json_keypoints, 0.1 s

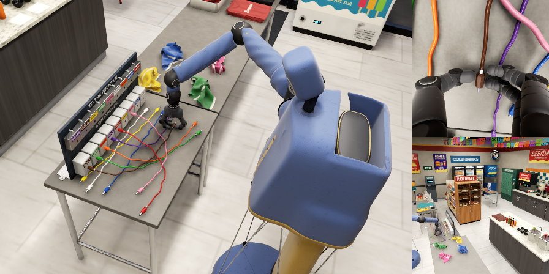R 707 -425 3, 1 -7 -100, 100 9 1, 17, tips 0 -20 158, 15 21 160, -15 19 160. Base. Camera 150 1082 1547, 16 -69 -71, -95 -30 8
{"arm": {"points": [705.2, -416.6, 123.1, 688.4, -426.6, 3.3, 725.5, -423.1, 3.6], "thumb": [0.0, -19.9, 158.3], "index": [15.2, 20.9, 160.0], "middle": [-15.2, 18.8, 159.8]}, "base": [0.0, 0.0, 0.000]}

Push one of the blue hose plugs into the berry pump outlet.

{"arm": {"points": [704.3, -416.5, 121.1, 690.1, -426.7, 1.4, 720.5, -423.8, 1.5], "thumb": [0.0, -17.9, 158.3], "index": [15.2, 16.3, 159.9], "middle": [-15.2, 13.8, 159.8]}, "base": [0.2, 0.0, 0.000]}
